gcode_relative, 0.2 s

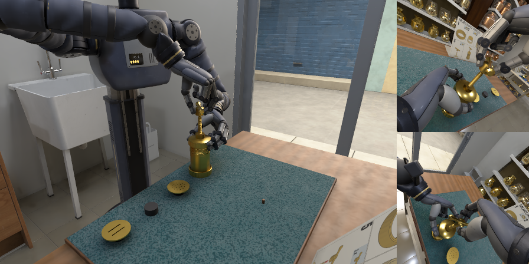R 489 -19 1008, 1 2 -100, 61 79 2, 15, tips 13 32 124, 24 64 125, 7 61 124, -10 43 56, -22 42 51. L 486 -12 911, 18 -90 -40, -98 -19 -1, 58, tips 16 -11 124, 23 -85 125, 7 -82 125, -10 -43 56, -22 -42 51. Camera 1012 -408 1214, -74 55 -39, 60 80 -1

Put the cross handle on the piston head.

T1 G91 G1 X-0.5 Y0.0 Z0.7 A-0.4 B0.0 C-15.5 S0.6
T1 M100 (thumb) 1.4 -0.4 0.7
T1 M100 (middle) -0.7 -1.7 -0.6
T2 G91 G1 X-0.3 Y0.1 Z-3.5 A0.0 B0.0 C0.0 S43.3
T2 M100 (middle) 0.0 1.0 0.0
